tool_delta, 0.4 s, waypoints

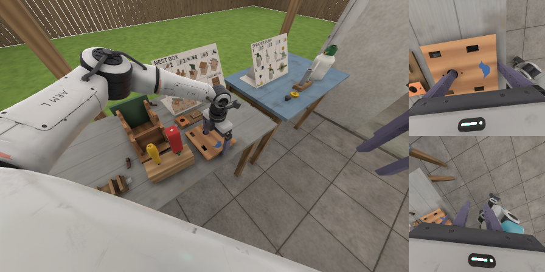R 341 237 132, 0 100 0, 2 0 -100, 40. L 50 532 383, 0 100 0, 59 0 -81, 128. Base. Head 17 52. Camera 565, 0 78 62, 100 0 0

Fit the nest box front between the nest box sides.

L500500500500500500475 B500500500 E500500
